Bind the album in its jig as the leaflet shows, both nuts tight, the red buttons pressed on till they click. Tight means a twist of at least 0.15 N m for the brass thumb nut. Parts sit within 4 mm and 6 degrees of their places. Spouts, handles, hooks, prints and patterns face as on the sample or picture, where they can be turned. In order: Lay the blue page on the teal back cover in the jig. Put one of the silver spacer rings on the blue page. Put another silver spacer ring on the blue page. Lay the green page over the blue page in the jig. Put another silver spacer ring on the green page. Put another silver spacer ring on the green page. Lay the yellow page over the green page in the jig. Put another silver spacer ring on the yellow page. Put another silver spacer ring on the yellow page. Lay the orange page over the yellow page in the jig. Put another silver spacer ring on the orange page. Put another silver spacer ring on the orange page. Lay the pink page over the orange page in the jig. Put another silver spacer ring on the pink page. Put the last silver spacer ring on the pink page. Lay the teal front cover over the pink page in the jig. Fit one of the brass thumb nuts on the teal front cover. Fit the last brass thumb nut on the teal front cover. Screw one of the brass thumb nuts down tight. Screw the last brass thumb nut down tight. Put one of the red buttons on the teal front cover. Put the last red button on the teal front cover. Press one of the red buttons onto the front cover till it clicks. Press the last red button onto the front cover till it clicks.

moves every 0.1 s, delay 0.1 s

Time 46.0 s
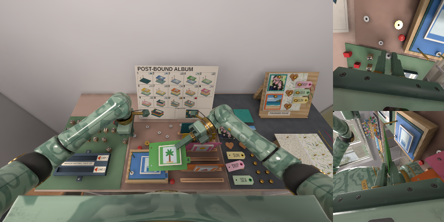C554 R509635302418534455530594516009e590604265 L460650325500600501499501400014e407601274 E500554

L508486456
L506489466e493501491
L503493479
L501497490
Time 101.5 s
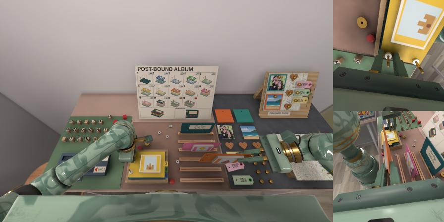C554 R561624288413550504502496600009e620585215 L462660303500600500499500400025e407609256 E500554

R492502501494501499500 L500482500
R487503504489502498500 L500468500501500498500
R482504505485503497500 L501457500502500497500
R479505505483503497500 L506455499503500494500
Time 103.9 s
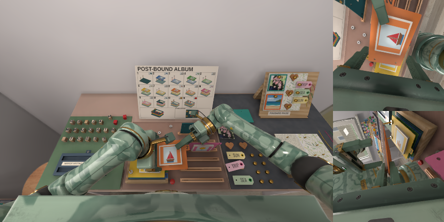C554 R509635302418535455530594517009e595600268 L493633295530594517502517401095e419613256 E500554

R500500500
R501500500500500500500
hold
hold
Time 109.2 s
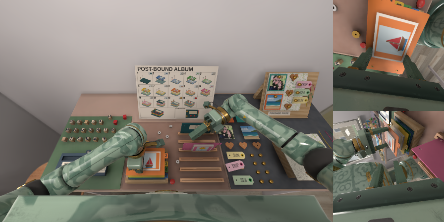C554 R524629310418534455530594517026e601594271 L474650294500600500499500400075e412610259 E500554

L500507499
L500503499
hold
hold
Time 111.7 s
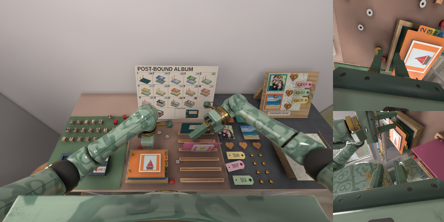C554 R524629310418534455530594517026e601594271 L483656318500600499499499400028e427608273 E500554

L516521543
L512517533
L508511522
L503505511
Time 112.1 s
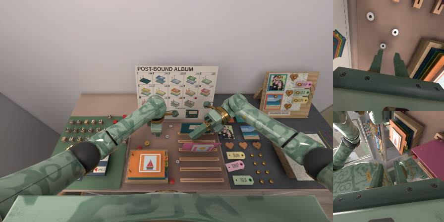C554 R524629310418534455530594517026e601594271 L490665335500600499498499400028e440602284 E500554

hold
L500500501
hold
L500500500
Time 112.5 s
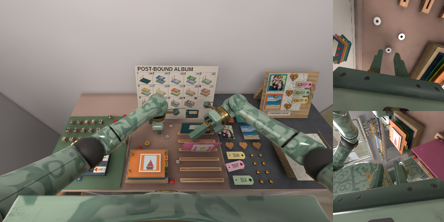C554 R524629310418534455530594517026e601594271 L491666338500600500498500400028e442600286 E500554

L500501499500499500500
R503500499502499500500 L500505499
R507502499506499501500 L500510499
R512504500511499502500 L500515500
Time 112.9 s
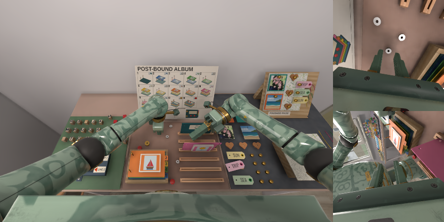C554 R525629310418535455530594519026e601594271 L492668338500600500499500400028e443600285 E500554

R517506500515498502500 L500517500
R519506500517497503500 L500512499
R520507500518497503500e508502485 L500506499500500500472
R520507500518497503500e508503484
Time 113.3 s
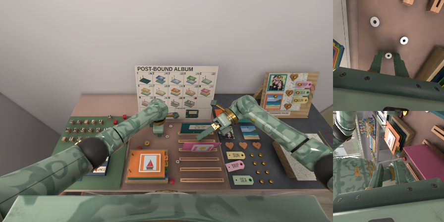C554 R532632310418542461525588541026e605594267 L491674338500600500499500400028e445600285 E500554

R521507500518497503500
R520506501518497503500
R520506501518497503500
R520506500518497503500 L500498500
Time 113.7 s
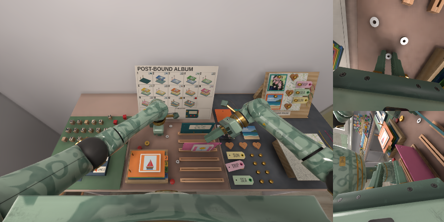C554 R541634310418548470520574565026e608594259 L491674338500600500499500400015e445600285 E500554

R520506500518497503500 L499495499
R520506501519497503500 L497485495
R520506501518497503500 L495475489
R519506500518497502500 L490470480
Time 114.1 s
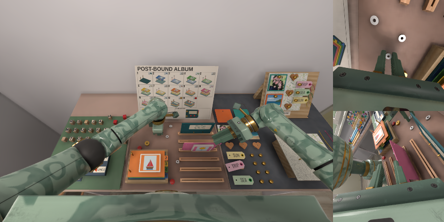C554 R550637310417552481514553584026e611594252 L491669337500600500499500400015e443601285 E500554

R520506500518497502500 L486469472
R520505501518497503500 L481472463
R519506501518497503500 L478476457
R516508501519497503500 L477479454
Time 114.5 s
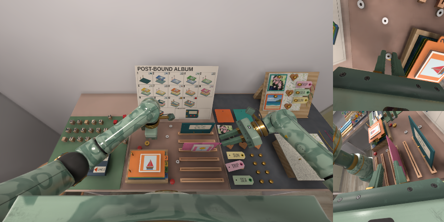C554 R559640310416553491508529595026e613595245 L484657324501600501499501400015e431606277 E500554

R513510500518497503500 L477479454
R510511500517497502500 L476479454
R506512500515498502500 L476480454e468499476
R502509500509499502500 L478482456e468495480
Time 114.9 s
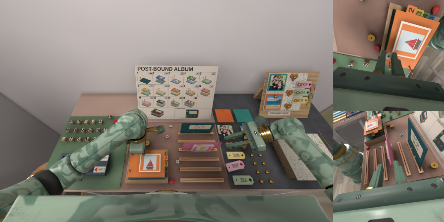C554 R564644310414551501503503600026e611598240 L473647305501600501499501400015e416609266 E500554

R500505500505499501500 L479485458e464488489
L482493465e469488490
L487501474e480494486
L492503484
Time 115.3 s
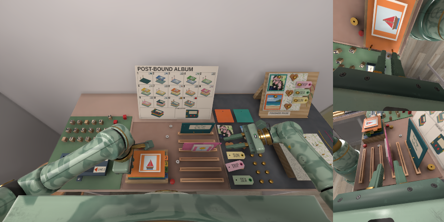C554 R565647311413550504502496600026e609600239 L464643288500600500499500400015e400605257 E500554

L496502492
hold
hold
L500500499
hold
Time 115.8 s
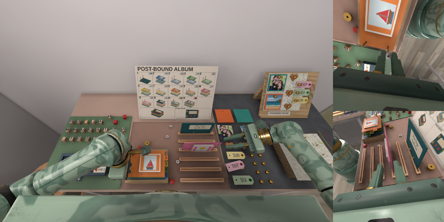C554 R564647311413550504502496600026e609600239 L463644286500600500499500400015e399605256 E500554

hold
L500500500
R498501500 L500502500
R494504500 L499505500
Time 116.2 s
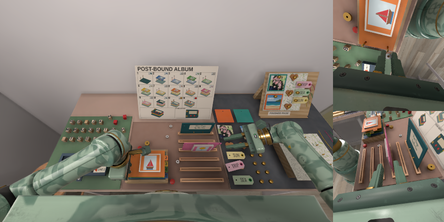C554 R564647311413550504502496600026e609600239 L463644286500600500499500400015e399605256 E500554

R487508500 L498507500
R478513500e484513500 L498510501
R473515499 L499510501
R474514500 L499508500
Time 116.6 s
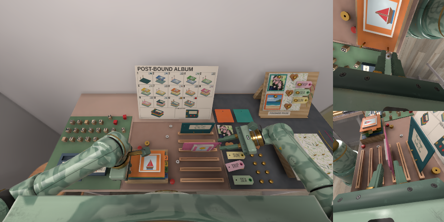C554 R556652311413550504502496600026e603604239 L462648286500600500499500400015e399606253 E500554

R480511500 L500506499
R490506500
R497502500 L500501500
R499500500
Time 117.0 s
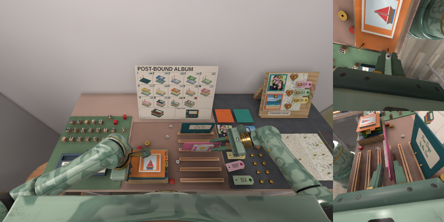C554 R550655311413550504502496600026e599606239 L462650286500600500499500400015e399606252 E500554

hold
R500499500500500500474
hold
R500500500
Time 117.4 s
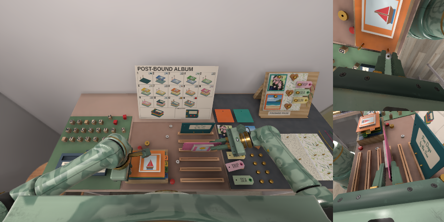C554 R550655311413550503502496600009e599606240 L462650286500600500499500400015e399606252 E500554

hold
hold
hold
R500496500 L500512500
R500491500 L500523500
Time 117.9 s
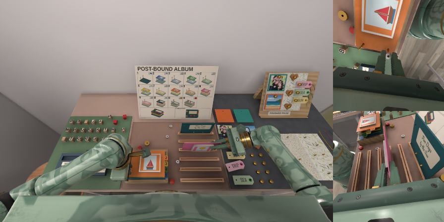C554 R550655311413550503501496600009e599606240 L462650286500600500499500400015e399606252 E500554

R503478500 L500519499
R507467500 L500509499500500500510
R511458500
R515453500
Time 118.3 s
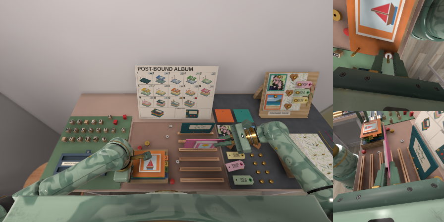C554 R553642311414550504502496600009e606602237 L462657286500600499499499400025e400607250 E500554

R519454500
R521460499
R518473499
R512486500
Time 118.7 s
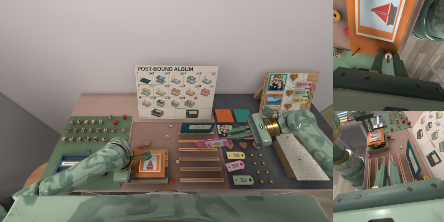C554 R561625311414550504502496600000e616592236 L462657286500600499499499400025e400607250 E500554

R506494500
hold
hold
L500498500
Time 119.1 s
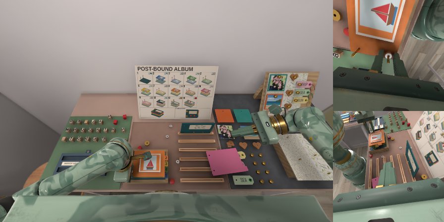C554 R563624311413550504502496600000e617591236 L462657286500600499499499400025e400607250 E500554

R502503498502501498500 L500492500
R504507495504502496500 L500483500
R507512490507503492500 L500469500501497499500
R510517487510505489526 L502460502501494497500
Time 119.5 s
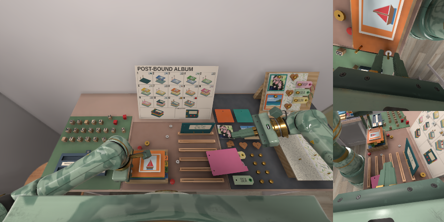C554 R564626309416553508504492600000e617591234 L462652286500600500500500400025e399607251 E500554

R512520485511505488500 L506463508502491496500
R513521484512505487500 L510473515502489495503
R513521485512506487500 L517488524502488494500e515504514
R513521485512506487500 L523502532502488494500e525511509
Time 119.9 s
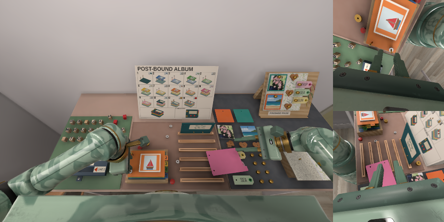C554 R570636302430567526509472596026e612593215 L467638292508600503517502401028e401605259 E500554

R514521485512506486500 L527513538503488495500
R514520485512506486500 L530519541503487494500
R513519485512506487500 L530521542503487494500
R513519484512506487500e458508464 L530521543504487494500
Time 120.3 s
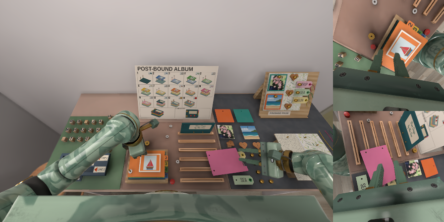C554 R576645295448573544509453588026e600596199 L479645309515599508535502406028e415610263 E500554

R514520484512506486500e454507467 L530521544504487494500
R514519484512506486500e454504471 L530521543504488494500
R514519484512506487500e456501475 L530521543504488494500
R514519484512506487500e457499479 L529521544505487494500
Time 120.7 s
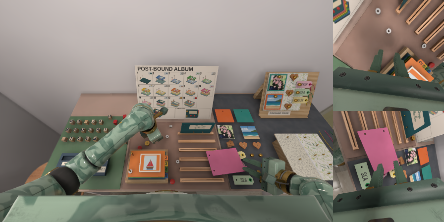C554 R582653288468572561505437577026e580598186 L493654328521597515552502415028e429610270 E500554

R514518485512505487500e460497483 L529521544505487494500
R513517486512505487500e465496487 L528520542504488494500
R511514487510505489500 L524517536503490495500
R508510490507504492500 L518513527503492496500
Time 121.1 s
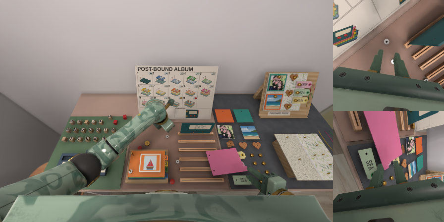C554 R587660282484566573499426567026e568597181 L504662343525594522565500424028e440607276 E500554

R504505495504502495500 L510508516503495497500
R501501498 L504503506
hold
hold
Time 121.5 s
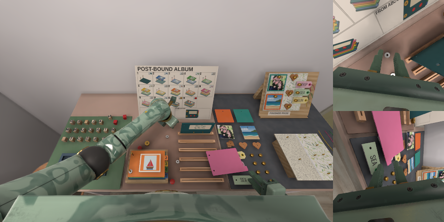C554 R588662280490563577496423563026e563596180 L508665349527593526570500428028e446604280 E500554

hold
R499502504 L500505500
R497505507 L499511500
R496510512499500500500 L499516500
R495513515 L499517499500499500500
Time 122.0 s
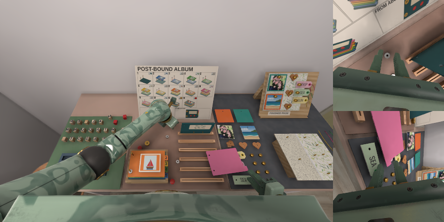C554 R588663282490563577496423563026e563598181 L508668349527593526570500428028e447604280 E500554

R496511514 L500513499
R498509511 L500507500500500500472
R499506508 L500502500
R499503505
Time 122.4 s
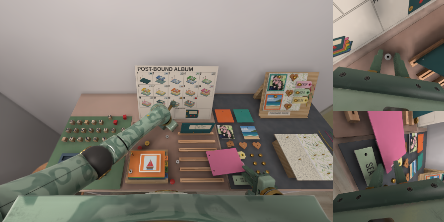C554 R587669288490564576496423564026e563603187 L508673349527593526570500429014e449604280 E500554

R499499502501500500500
R500496501503500500500e499500499
R500491503507500501500e501498497 L500498500
R499486504511500501500e503497495 L499495499
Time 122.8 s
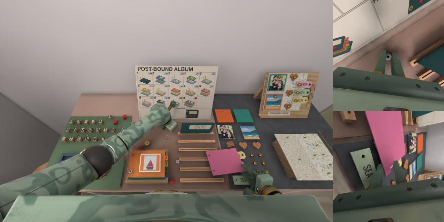C554 R586668289490562577496422562026e563603187 L508673349527593527570500429014e448604280 E500554

R499485504512500501500e501497496 L494486494500503500500
R500486504512500501474 L488478487500506500500
R500489503508500501500 L480475477499510500500
R500494501504500501500 L472475469499514500500
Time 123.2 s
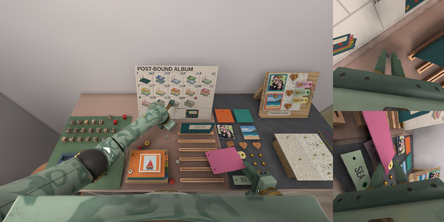C554 R586663291489549587497413549014e563602186 L505667346528593526567501426014e443606278 E500554

R500498500 L468476465499516500500
L466476463499517500500
L466476463499517500500
R500498500 L466476463499517500500
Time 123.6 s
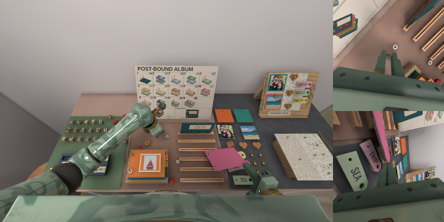C554 R586661291489545588498411545001e562602186 L492657332532593519549501413014e424610269 E500554

R500491499 L465477462499517500500
R500481499 L465477462499518500500
R500468500 L466479464499518500500
R500458500 L469483466498517500500
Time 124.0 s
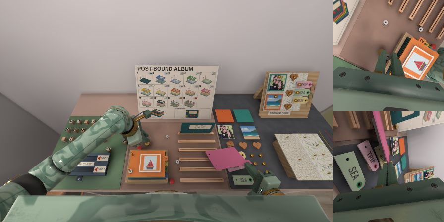C554 R586655291489546588497411546001e564599182 L475645315536593510523501403014e399604261 E500554

R500454500e506485485 L475491472498515500500
R500456501 L481498479499513500500
R500468501 L488501487500509500500
R500482501 L493502493500505500500
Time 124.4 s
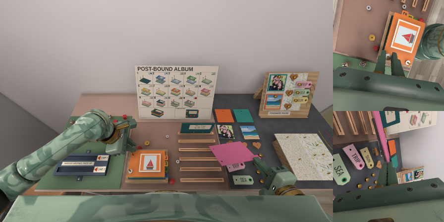C554 R587638291489546588497411546001e566594178 L465642305537593502504500400014e390599257 E500554

R500492500
hold
hold
hold
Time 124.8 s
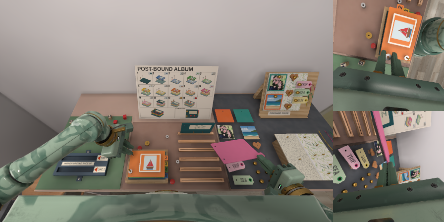C554 R586634291489546588497411546001e567593176 L463643303537593500499500400014e389598256 E500554

L500503500
L501506501
L501510501
L501512500
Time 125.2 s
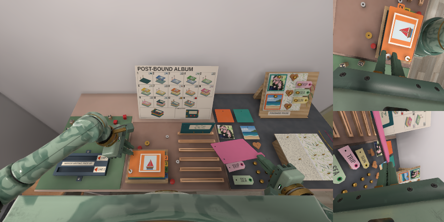C554 R586634291489546588497411546001e567593176 L464644304537593500499500400014e389598255 E500554

L500511500
L500508500
L500504500
hold
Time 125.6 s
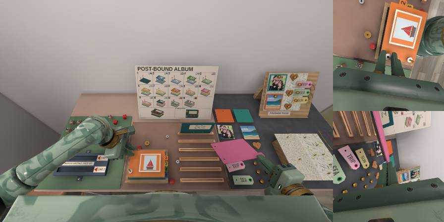C554 R586634291489545588497411545001e567593176 L464649304537593500499500400014e390600254 E500554

hold
hold
L500513500
L500524500
L500519499
